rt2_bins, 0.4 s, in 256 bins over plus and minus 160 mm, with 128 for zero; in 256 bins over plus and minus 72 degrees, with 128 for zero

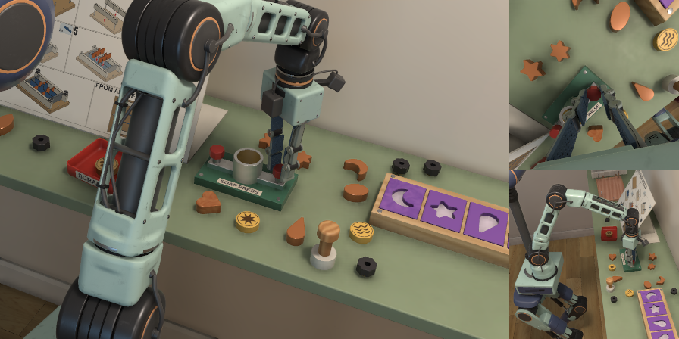R 523 24 994, 0 0 -100, -39 -92 0, 27. Camera -412 -400 1794, 70 36 -62, 51 -85 9

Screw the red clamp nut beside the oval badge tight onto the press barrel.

0 128 127 128 127 127 47 255
